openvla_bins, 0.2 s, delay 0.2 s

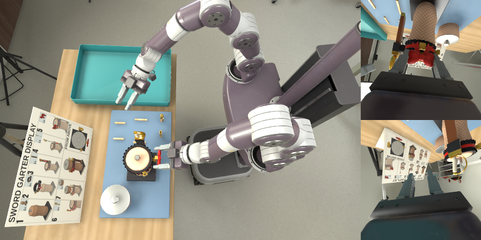R -216 -63 927, -51 81 28, 81 56 -15, 34. L -83 144 915, -81 18 55, -2 94 -34, 58. Base. Camera 1942, 6 -34 -94

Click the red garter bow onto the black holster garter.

128 128 128 128 128 128 93 127 129 130 128 131 127 129 128 128 128
